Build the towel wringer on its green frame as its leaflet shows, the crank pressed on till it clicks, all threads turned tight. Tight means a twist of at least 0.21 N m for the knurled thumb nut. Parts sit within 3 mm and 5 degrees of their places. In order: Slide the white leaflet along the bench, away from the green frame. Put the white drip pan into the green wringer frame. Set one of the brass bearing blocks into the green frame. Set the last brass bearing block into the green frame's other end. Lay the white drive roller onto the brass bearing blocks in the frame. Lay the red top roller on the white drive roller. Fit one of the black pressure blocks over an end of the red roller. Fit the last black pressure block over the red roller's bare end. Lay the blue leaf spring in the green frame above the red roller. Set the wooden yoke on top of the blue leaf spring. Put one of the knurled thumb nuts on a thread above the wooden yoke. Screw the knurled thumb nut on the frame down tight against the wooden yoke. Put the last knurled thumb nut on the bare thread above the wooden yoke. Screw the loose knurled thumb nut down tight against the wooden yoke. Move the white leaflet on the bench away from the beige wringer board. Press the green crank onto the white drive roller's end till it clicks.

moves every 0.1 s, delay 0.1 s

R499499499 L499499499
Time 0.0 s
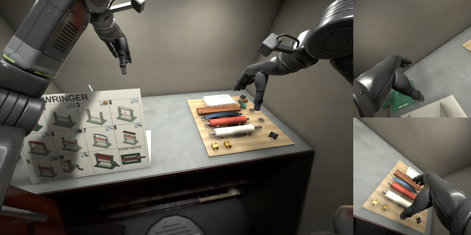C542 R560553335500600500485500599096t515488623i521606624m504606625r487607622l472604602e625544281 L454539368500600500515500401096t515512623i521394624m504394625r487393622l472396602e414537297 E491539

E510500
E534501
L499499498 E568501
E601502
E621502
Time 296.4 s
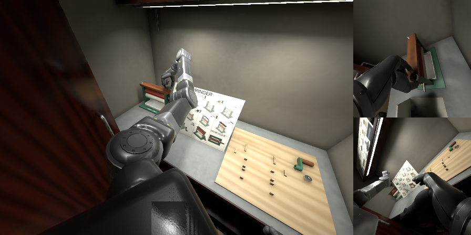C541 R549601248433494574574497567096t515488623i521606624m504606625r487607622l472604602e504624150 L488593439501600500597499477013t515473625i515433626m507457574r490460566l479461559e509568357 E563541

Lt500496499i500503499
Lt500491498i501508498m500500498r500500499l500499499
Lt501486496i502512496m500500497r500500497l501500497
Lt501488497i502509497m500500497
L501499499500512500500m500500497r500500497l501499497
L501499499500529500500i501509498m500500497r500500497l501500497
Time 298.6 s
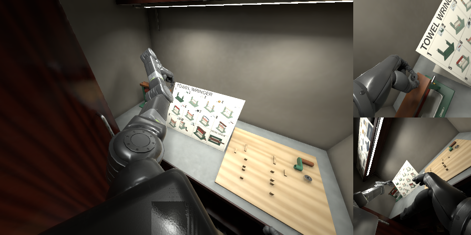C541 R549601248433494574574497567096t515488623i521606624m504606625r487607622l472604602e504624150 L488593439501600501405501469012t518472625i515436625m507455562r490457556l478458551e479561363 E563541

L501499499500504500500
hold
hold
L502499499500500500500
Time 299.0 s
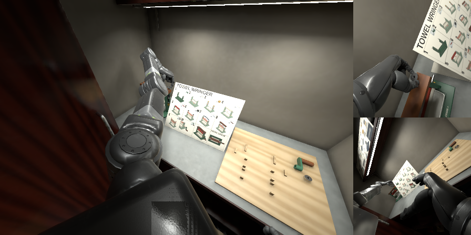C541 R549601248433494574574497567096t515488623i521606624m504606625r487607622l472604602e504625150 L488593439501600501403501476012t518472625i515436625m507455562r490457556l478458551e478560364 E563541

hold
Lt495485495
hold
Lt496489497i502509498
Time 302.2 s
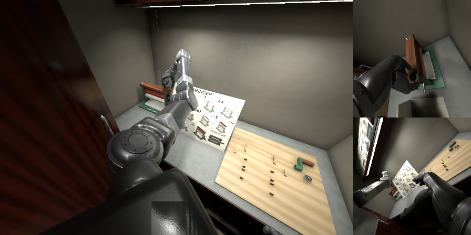C541 R549601248433494574574497567096t515488623i521606624m504606625r487607622l472604602e504624149 L487594439500600500597500476019t515477625i515429625m506456574r490460566l479461560e509569357 E563541

hold
hold
Lt500496500i500503500
Lt500494500i500504500
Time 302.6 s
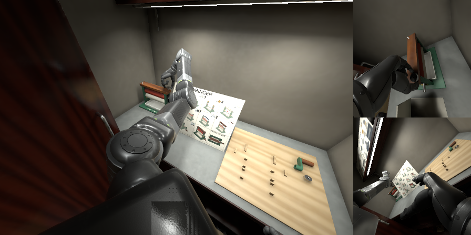C541 R549601248433494574574497567096t515488623i521606624m504606625r487607622l472604602e504624150 L487593439501600500597499476018t515476625i515429625m506456574r490460566l479461560e509568357 E563541

L501499499i500504500
Lt500498500i500504500
Lt500500499i500504500
Li500502500
Lt500493499i500504499
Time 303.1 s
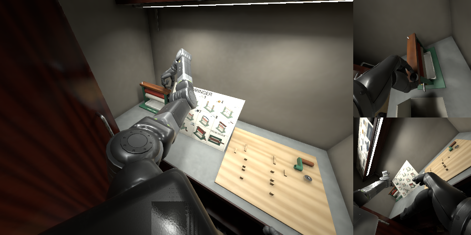C541 R549601248433494574574497567096t515488623i521606624m504606625r487607622l472604602e504624150 L487593439501600500597499476014t515474624i515434626m506456574r490460566l479461560e509568357 E563541

Lt501487497i501509497m500500497r500500497l500500498
L501499499500504500500t502483496i502513496l501500497
L501499499501520500500m500500497r500500497
L501499499501537500500m500500497r500500497l501499497
L501499499501548500500t501485496m500500497r500500497
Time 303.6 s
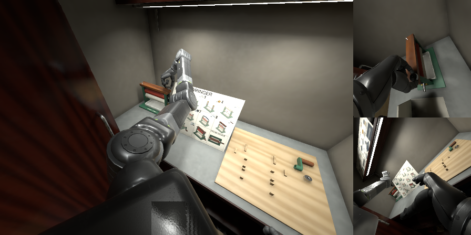C541 R549601248433494574574497567096t515488623i521606624m504606625r487607622l472604602e504624150 L488594439501600500592499460011t516471624i515435625m506456571r490460563l479461557e511576354 E563541

L501499500500552500500m500500497r500500497l500500498
L501499500500555501500t500486496m500500497r500500497l500500498
L500499500501556501500
L500499500501556501500m500500497r500499497l500499498
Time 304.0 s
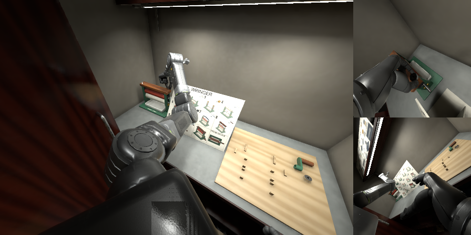C541 R549601248433494574574497567096t515488623i521606624m504606625r487607622l472604602e504624150 L488594439501600500543499410011t516471624i515435625m506456567r490460559l479460554e509585352 E563541

L500499500501556500500
L501499500501556500500m500500497l500499498
L501499500500556500500
L501499500500557500500m500499498r500499499l500499499
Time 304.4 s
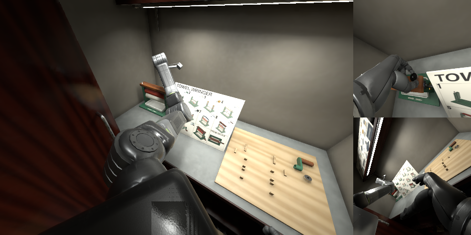C541 R549601248433494574574497567096t515488623i521606624m504606625r487607622l472604602e504624150 L488594439500600501469501405011t516472624i516435625m506456564r490459557l478459552e499583356 E563541

L501499500500556500500
L501499500500547499500
L501499500500537499500t498485496r499498499
L502498500500530500500
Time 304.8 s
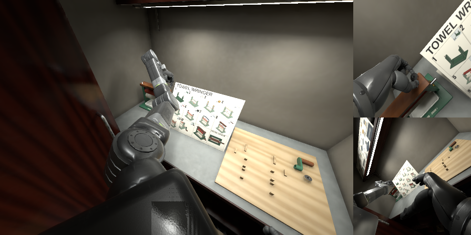C541 R549601248433494574574497567096t515488623i521606624m504606625r487607622l472604602e504624150 L488594439501600500415501447012t518472624i516435625m506455562r490459556l478458551e485571362 E563541

L502498500500528500500
L501499499500519500500
L501500499500509499500
Lt496485496
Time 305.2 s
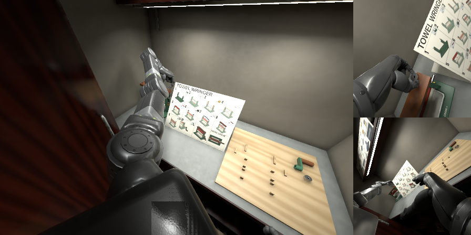C541 R549601248433494574574497567096t515488623i521606624m504606625r487607622l472604602e505624150 L488593439501600501403501476012t518472625i516435625m506455562r490457556l478458551e478560363 E563541

L501499499
hold
L502499499500500500500
hold
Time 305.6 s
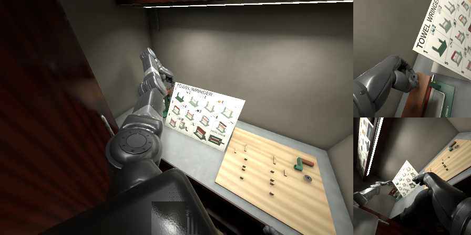C541 R549601248433494574574497567096t515488623i521606624m504606625r487607622l472604602e504624150 L488593439501600501403501477012t517472625i516435625m506455562r490457556l478458551e477559364 E563541

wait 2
Lt497489497i501509498
Lt499497499i500502499
Lt500501500i500499500
Lt500501500i500499500
Lt500501500i500498500
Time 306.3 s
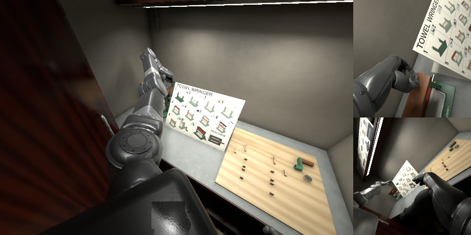C541 R549601248433494574574497567096t515488623i521606624m504606625r487607622l472604602e504624150 L488593440501600502403502477014t518474625i516434625m506455562r490457556l478458551e477560363 E563541

Lt499502500i500497500
Lt499503500i500497500
Li500499500
Lt499502500i500499500m500501504r500501502l500501501
Lm500502507r500502506l501502505
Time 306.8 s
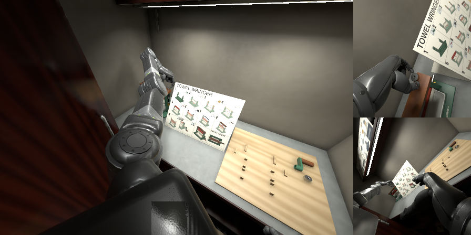C541 R549601248433494574574497567096t515488623i521606624m504606625r487607622l472604602e504624149 L488593439501600501403502477019t517477625i516431625m506455563r490457556l478458551e477560363 E563541

L501499499500497500500t499500499i500499500m500502508r500501505l500501504
L502499499499487501500m500500506r500501503l501502504
L502499499499477500500t499500500m500499505r500500502l501502503
L502500498499472500500i499499500m500500502r500500502l501501503
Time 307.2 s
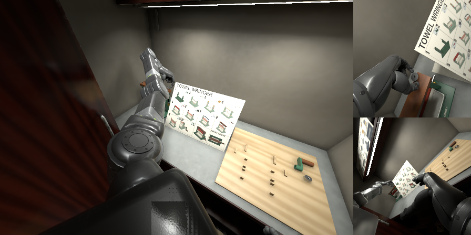C541 R549601248433494574574497567096t515488623i521606624m504606625r487607622l472604602e504624149 L488593439501600501407501462019t516477624i516430625m506457572r490459561l479461556e482567362 E563541

L501500498500467500500m500500502r500500502
L501499499499458501500r500500502
L501499499499450500500r500500502l500500502e536531485
L502499499499445500500r500500502
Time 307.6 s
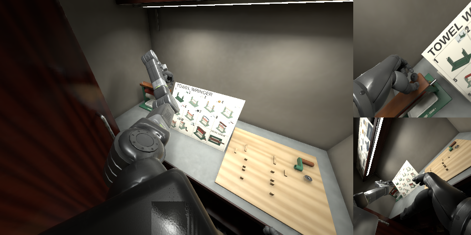C541 R549601248433494574574497567096t515488623i521606624m504606625r487607622l472604602e504624149 L488593439501600500441501419019t516477625i515429625m507457574r490459564l479461559e494581358 E563541

L502499499500445500500
L502499500500444501500r500501501
L502498500499445501500
L502498501499445501500
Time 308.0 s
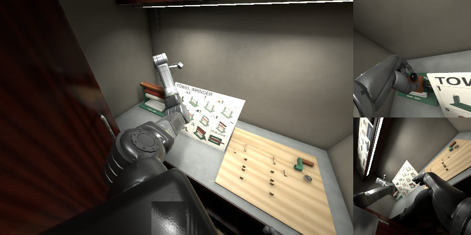C541 R549601248433494574574497567096t515488623i521606624m504606625r487607622l472604602e504624150 L487594439502600500513500401019t515477625i515429625m507457574r490460566l478461560e505587352 E563541

L502498501499444501500
L502498500499444501500
L502498500499445501500
L501498500500448501500
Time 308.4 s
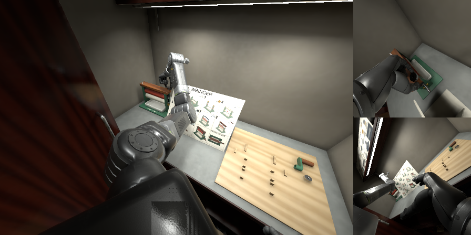C541 R549601248433494574574497567096t515488623i521606624m504606625r487607622l472604602e504624150 L488594439502600500577498437019t515477625i515429625m507457574r490460566l478461560e510581353 E563541

L500498500500453501500
L500497499500470501500
L500497499500487501500
hold
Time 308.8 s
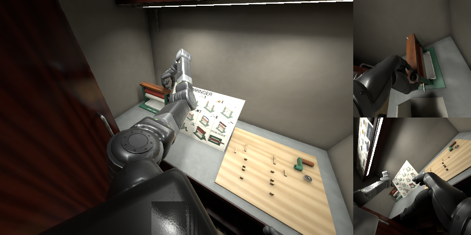C541 R549601248433494574574497567096t515488623i521606624m504606625r487607622l472604602e504624150 L487593439500600500597500476019t515477625i515429625m507457574r490460566l478461560e508569357 E563541

L501499499
hold
Lt499494500i500504501
hold
Lt500494500i500505500
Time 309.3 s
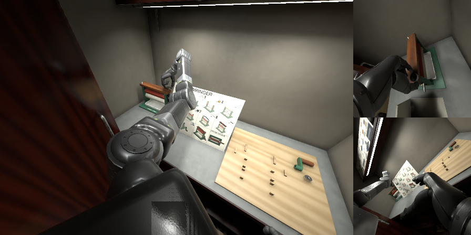C541 R549601248433494574574497567096t515488623i521606624m504606625r487607622l472604602e504624150 L487593439500600500597500476015t515474625i515431626m507457574r490460566l478461560e508569357 E563541

Lt500499500i500508500
hold
Lt501495499i501504499
Lt501489497i501508497m500500499r500500498l501499498
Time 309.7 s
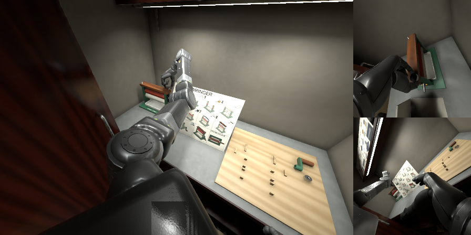C541 R549601248433494574574497567096t515488623i521606624m504606625r487607622l472604602e504624150 L487593439500600501597500476013t515474625i515435627m507457574r490460566l478461560e508569357 E563541

Lt501483495i502513495m500500497r500500497
L502499499500509500500t501483495i502514495l501500497
L501499499500527500500i502515496m500500497r500500497l501500497
L501499499500543500500m500500497r500500497
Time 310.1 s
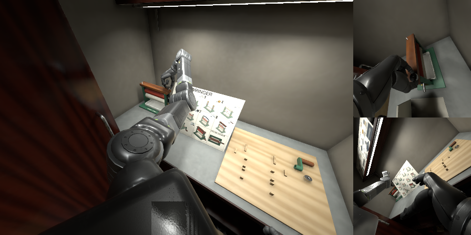C541 R549601248433494574574497567096t515488623i521606624m504606625r487607622l472604602e504624149 L488594439501600500592499462011t515471624i515435625m507457571r490460563l479461557e510574355 E563541

L501498499501551500500m500500497l500500498
L501499499501554500500t501485496i503516495m500500497r500500497l500500498
L500499499501555501500
L500499500500556501500m500500497r500499497l500499498
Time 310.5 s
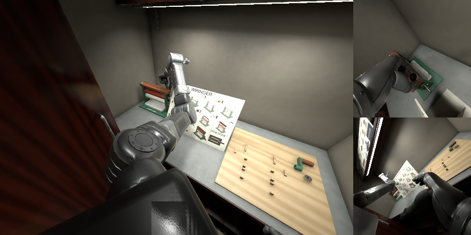C541 R549601248433494574574497567096t515488623i521606624m504606625r487607622l472604602e504624150 L488594439501600500544500410011t516472624i515435626m507456567r490460559l479461554e509586351 E563541

L501499500500555501500
L501499500501556500500i502514496m500500497r500499498l500499498
L501499500501556500500
L501499500500556500500
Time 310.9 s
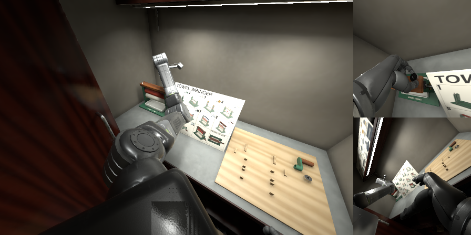C541 R549601248433494574574497567096t515488623i521606624m504606625r487607622l472604602e504624150 L488594439500600501471501404011t516472625i516436626m507456564r490459557l478459552e500585355 E563541

L501499500500556500500t499484496m500499499r500499499l500499499
L501499500500553499500
L501498500500544499500
L501499500500534500500r499498499
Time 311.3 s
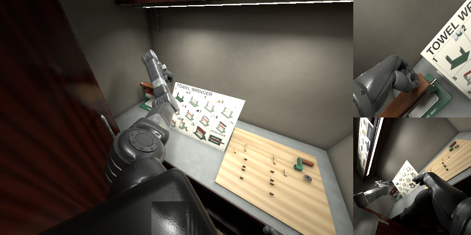C541 R549601248433494574574497567096t515488623i521606624m504606625r487607622l472604602e504624150 L488594439501600500416501446012t517473625i516436626m507455563r490458556l478458551e486573361 E563541

L502498500500529500500
L501499499500525500500
L500499499500515499500
hold
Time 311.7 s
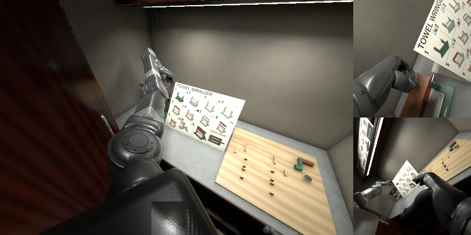C541 R549601248433494574574497567096t515488623i521606624m504606625r487607622l472604602e504624150 L488593439501600501403501476012t518472625i516436626m507455563r490457556l478458551e477560363 E563541

L501499499t497484495i502514495
hold
L502499499500500500500
hold
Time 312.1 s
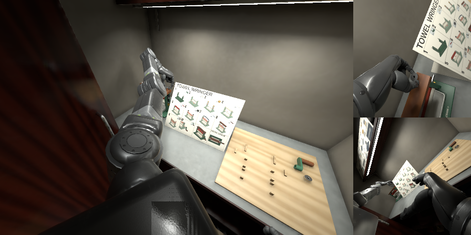C541 R549601248433494574574497567096t515488623i521606624m504606625r487607622l472604602e504624150 L488593439502600501403502477012t517472625i516436625m507455563r490457556l478458551e476560363 E563541

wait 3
Lt498492498i501507498
Lt500499500i500499500
L501499499t500501500
Lt500501500i500498500
Lt499502500i500498500
Lt500502500i500497500
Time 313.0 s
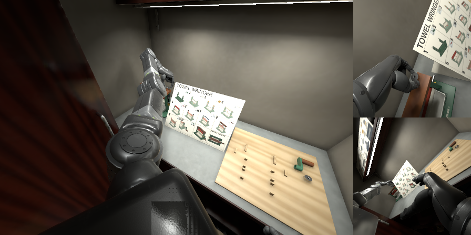C541 R549601248433494574574497567096t515488623i521606624m504606625r487607622l472604602e504624149 L488593439502600501403502477016t518475625i516433625m507455563r490457556l478458551e476559363 E563541

Lt499504500i500496500m500501504r500502504l500501503
Lt498502500i499497500m500500506
Lm500500506r500502507l501502506
Lm499500506r500500504
L502499499499494501500m499501505r500500504l500500503
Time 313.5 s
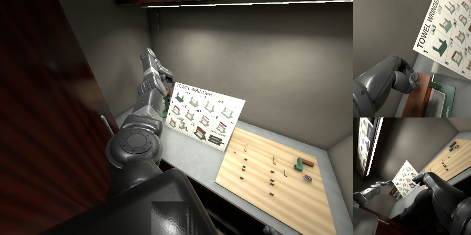C541 R549601248433494574574497567096t515488623i521606624m504606625r487607622l472604602e504624149 L488593439502600501403502477020t516478625i515430625m507456569r490459561l478460556e476559363 E563541

L502499499499484501500l500500502
L503499498500475501500m500500502r500500502
L502500498500472500500r500500502
L502500498499466500500l501500501
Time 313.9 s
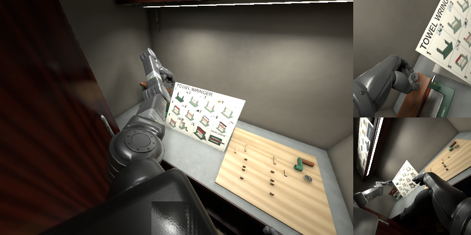C541 R549601248433494574574497567096t515488623i521606624m504606625r487607622l472604602e504624149 L488593439501600501411501455020t516478625i515429626m506457573r490459564l478461558e484573361 E563541

L501499499499457500500r500501501
L502499499500448500500e536532485
L502499499500445500500m500500501
L502499500499444500500
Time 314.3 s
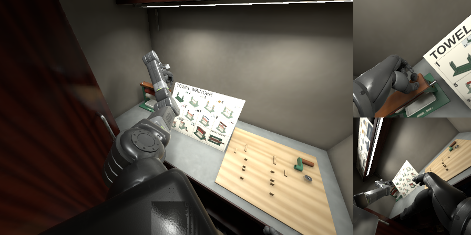C541 R549601248433494574574497567096t515488623i521606624m504606625r487607622l472604602e504624149 L488594439502600501452501412020t516478625i515429626m506457574r490460566l479461559e497585355 E563541

L502499500499444501500
L502498500499444501500
L502498500500445501500
L502498501500445501500
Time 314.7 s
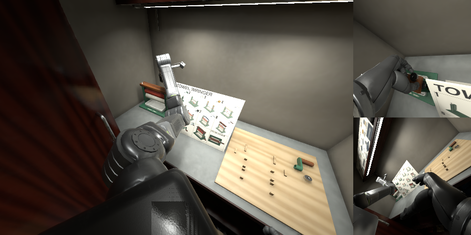C541 R549601248433494574574497567096t515488623i521606624m504606625r487607622l472604602e504624150 L488594439502600500526500404020t516478625i515429626m506457574r490460566l479461559e506588352 E563541

L502499501499444501500
L501498500499445501500
L501497500499449501500
L501498499500457501500
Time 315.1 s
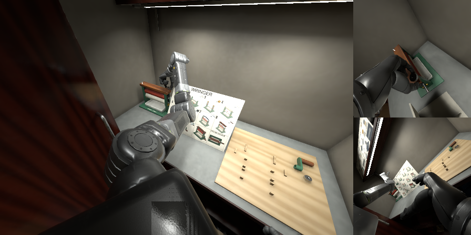C541 R549601248433494574574497567096t515488623i521606624m504606625r487607622l472604602e504624150 L488594439501600500585499447020t516477625i515429626m506457574r490460566l479461559e509577355 E563541

L500498499500473501500
hold
hold
hold
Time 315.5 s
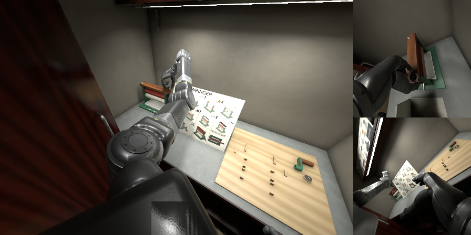C541 R549601248433494574574497567096t515488623i521606624m504606625r487607622l472604602e504624150 L488594439500600500597500477020t516478625i515429626m506457574r490460566l479461559e508569357 E563541

Lt499494500i500504500
Lt499493500i500505500
Lt500493500i500506500
Lt500498499i500506500
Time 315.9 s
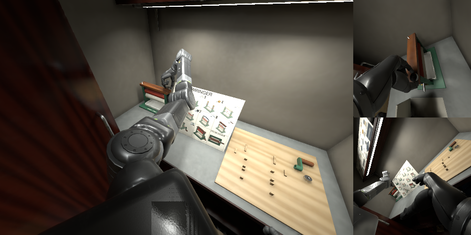C541 R549601248433494574574497567096t515488623i521606624m504606625r487607622l472604602e504624150 L488594439500600500597500476013t515473625i515433626m506457574r490460566l479461559e508569357 E563541

Lt500496499i500503499
Lt501491498i501508498m500500499r500500499l500500499
Lt501485496i502512496m500500497r500500497l500500497
Lt501483495i502514496
L501498499500505500500t501483495i502514496m500500497r500500497l501499497
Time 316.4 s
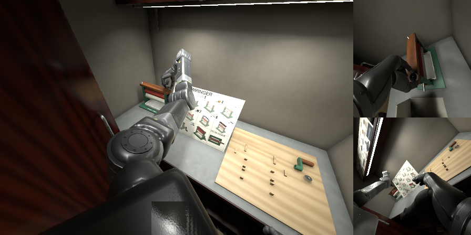C541 R549601248433494574574497567096t515488623i521606624m504606625r487607622l472604602e504624150 L488594439500600500597500476011t515471625i515434625m506457572r490460563l478461557e508569357 E563541

L501498499500522500500m500500497r500500497l501499498
L501499499500538500500m500500497l501499498
L501499499501549500500i502515496m500500497r500499497l500500498
L500499499501553500500
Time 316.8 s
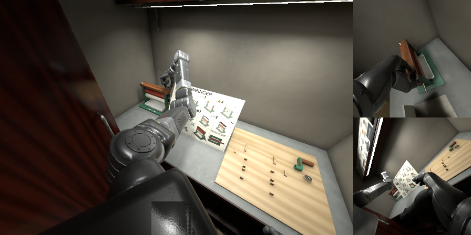C541 R549601248433494574574497567096t515488623i521606624m504606625r487607622l472604602e504624150 L488594439501600500578499438011t515471624i515434625m506457568r490460560l479459554e509581353 E563541

L500499499501556500500m500500497r500499497l500500498
L500499500501557501500
L500499500501556501500m500500497r500499498l500499498
L501499500500555501500
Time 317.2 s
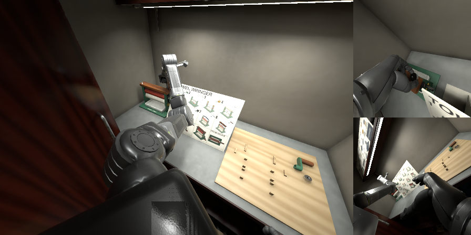C541 R549601248433494574574497567096t515488623i521606624m504606625r487607622l472604602e504624150 L488594439501600501513501401011t516472625i515435625m507457565r490459557l478459552e505588352 E563541

L501499500500555500500
L501499501500556500500i502514496m500499498r500499499
L501499500500557500500
L501499500500555500500
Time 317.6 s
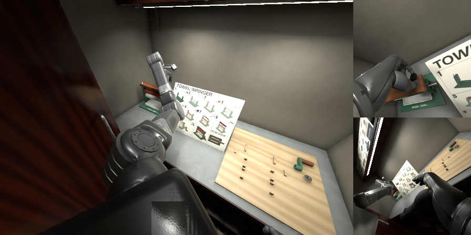C541 R549601248433494574574497567096t515488623i521606624m504606625r487607622l472604602e504624150 L488594439500600501442500419011t517472625i515436625m507456563r490458556l478459551e493582358 E563541

L501499500500547499500
L501498500500536499500t497483495i502513496m500499500
L502498500500530499500
L502498500500527500500
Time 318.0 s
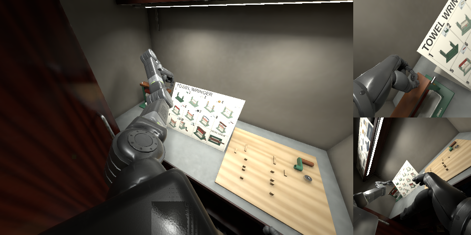C541 R549601248433494574574497567096t515488623i521606624m504606625r487607622l472604602e504624150 L488594439500600501408501461012t518472625i515436625m507455563r490458556l478459551e481569362 E563541

L501499499500518500500
hold
hold
L501499499499500500500t495484496
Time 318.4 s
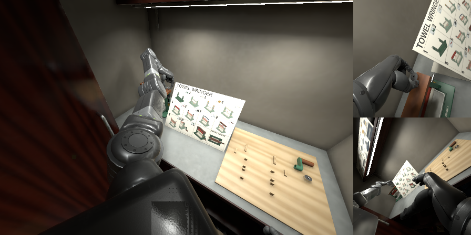C541 R549601248433494574574497567096t515488623i521606624m504606625r487607622l472604602e504624150 L488594439501600501403501476012t518472625i515436625m507455563r490458556l478459551e477561363 E563541

hold
hold
hold
L502499499500500500500
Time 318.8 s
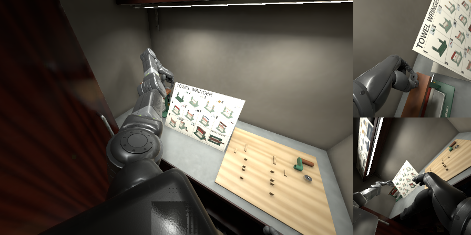C541 R549601248433494574574497567096t515488623i521606624m504606625r487607622l472604602e504624150 L488594439501600501403501477012t516472625i515435625m507455563r490458556l478459551e476560363 E563541

hold
hold
hold
Lt498489497i502509497
Lt499497499i500502499
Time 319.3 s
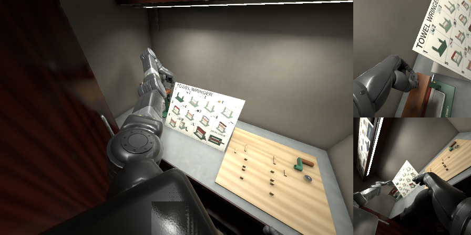C541 R549601248433494574574497567096t515488623i521606624m504606625r487607622l472604602e504624150 L488594439501600501403501477012t516472625i515435625m507455563r490458556l478459551e476561363 E563541

Lt500501500i500499500
Lt500501500i500499500
Lt500502500i500498500
L501500498t500502500i500497500
Lt499505499i500495500m500501503r500501502l500501501
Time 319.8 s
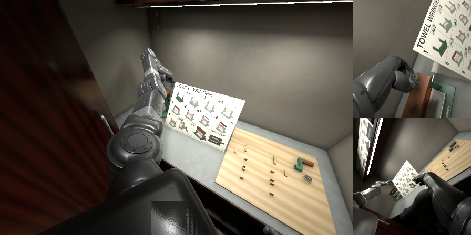C541 R549601248433494574574497567096t515488623i521606624m504606625r487607622l472604602e504624150 L488594439501600501403501477017t516475625i515433625m507455563r490458556l478459551e476560363 E563541

Lt499503499i500497500m500501506r500503503l500501504
Li500498500r500502506l500501503
Lt499500500m500500506r500501504l501501506
L502499499500496500500m500500505r500500503l501501504
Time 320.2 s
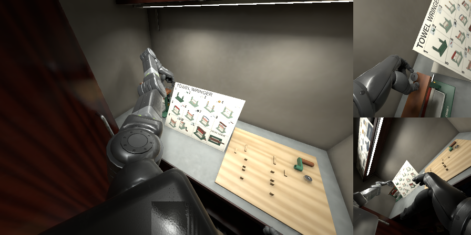C541 R549601248433494574574497567096t515488623i521606624m504606625r487607622l472604602e504624149 L488594439501600501403501477021t515478624i515429625m507456569r490460561l478460555e476560363 E563541

L502498499500486500500t500499500m500501504r500500502l501501504
L503499499499477500500t500499500m500500503r500500502l500500502
L502500498499471500500r500500502
L502500499499465500500r500500502l500500501
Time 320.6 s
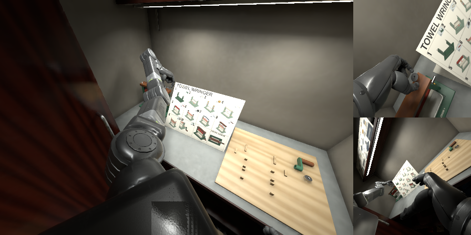C541 R549601248433494574574497567096t515488623i521606624m504606625r487607622l472604602e504624149 L488594439501600500412501452020t515477624i515429625m507456573r490460564l478461559e483572361 E563541

L501499499499455501500r500500502
L501499499499448501500e535532485
L502499499500445500500
L503499499500444500500
